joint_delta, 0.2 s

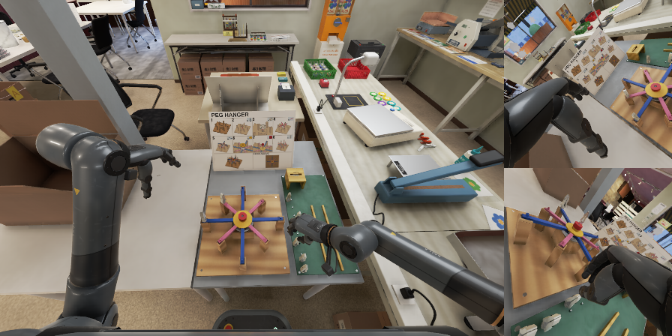R joints -6 65 -33 113 -120 22 165, 390 -158 102, 13 11 -98, 73 66 18, 14, tips 17 31 123, 25 62 125, 6 62 125, -13 40 67. L joints 6 19 4 140 31 -107 2, 459 253 342, -1 0 -100, -94 34 1, 96, tips 17 13 122, 29 -106 123, 6 -107 125, -18 -107 121. Torso joints 747. Base. Head 0 49. Camera 128 0 756, 66 0 -75, 0 -100 0

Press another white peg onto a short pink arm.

R473477511474538489426501t500500500i500500499m500500500r500500499 B500500500
